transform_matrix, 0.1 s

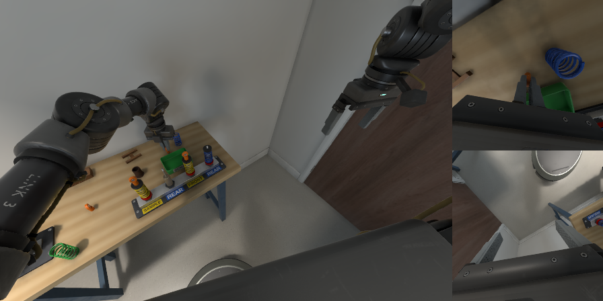R 375 -416 304, 0 0 -100, 0 100 0, 110. L 682 138 33, 0 0 -100, -25 -97 0, 7. Base. Camera 126 -19 583, 64 -16 -75, -23 -97 0
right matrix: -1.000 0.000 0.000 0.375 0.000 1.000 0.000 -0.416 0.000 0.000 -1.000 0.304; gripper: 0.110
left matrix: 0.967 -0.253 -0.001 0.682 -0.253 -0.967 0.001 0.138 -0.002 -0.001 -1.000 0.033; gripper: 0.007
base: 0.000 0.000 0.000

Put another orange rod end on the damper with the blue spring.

left matrix: 0.972 -0.237 -0.002 0.681 -0.237 -0.972 0.002 0.137 -0.002 -0.001 -1.000 0.046; gripper: 0.000
